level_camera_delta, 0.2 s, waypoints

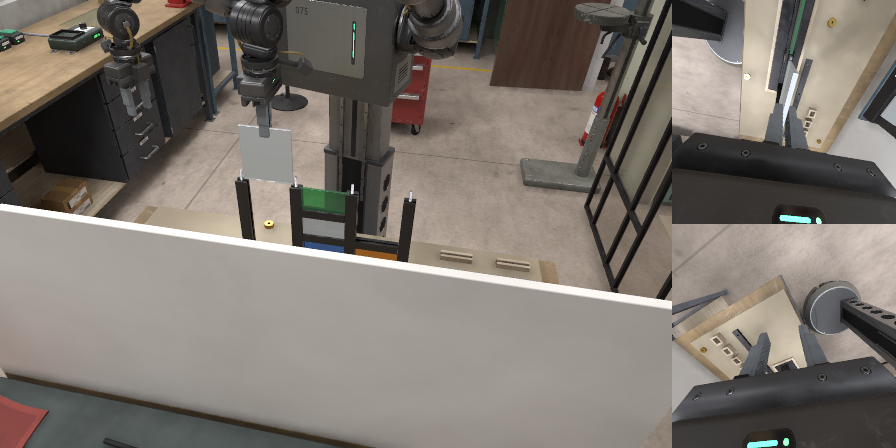R -485 537 1152, 0 100 0, 45 1 89, 41. L -138 473 915, 0 100 0, -20 0 -98, 6. Base. Camera 1722, 1 62 79, 100 -1 0

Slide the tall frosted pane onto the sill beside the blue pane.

R500500501 L500511501500500500495 B500500500
